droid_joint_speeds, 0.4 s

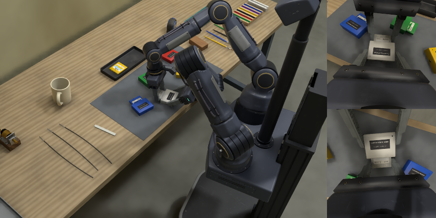R joints -15 50 14 83 -25 71 37, 461 -21 20, -21 -1 -98, -8 100 1, 56. L joints -30 50 28 126 75 -72 140, 398 -25 21, 75 7 -65, 8 -100 -1, 78. Torso joints 458. Base. Camera -41 1227 1340, 25 -64 -73, -91 -42 6

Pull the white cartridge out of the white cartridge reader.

[0.00, 0.06, -0.01, -0.12, 0.00, 0.05, -0.04, 0.58, 0.00, 0.00, 0.00, 0.00, 0.00, 0.00, 0.00, 0.38, 0.000, 0.000, 0.000, 0.000]
